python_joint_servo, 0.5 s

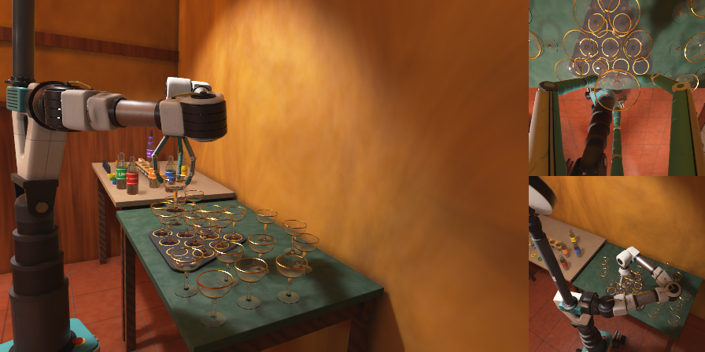R joints 94 68 -79 128 -82 99 17, 355 -231 266, 0 0 -100, -73 -69 0, 82, tips 0 -47 199, 42 24 199, -40 24 199. Torso joints 321. Base. Camera -309 -1207 534, 74 65 -20, 67 -74 7
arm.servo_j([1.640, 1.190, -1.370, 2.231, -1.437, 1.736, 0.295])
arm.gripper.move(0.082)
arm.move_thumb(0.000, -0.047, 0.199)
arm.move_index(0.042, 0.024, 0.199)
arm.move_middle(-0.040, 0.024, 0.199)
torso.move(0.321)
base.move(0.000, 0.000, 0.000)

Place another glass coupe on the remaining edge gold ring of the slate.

arm.servo_j([1.487, 1.266, -1.505, 2.252, -1.651, 1.550, 0.228])
arm.gripper.move(0.067)
arm.move_thumb(0.000, -0.036, 0.198)
arm.move_index(0.027, 0.016, 0.197)
arm.move_middle(-0.027, 0.015, 0.197)
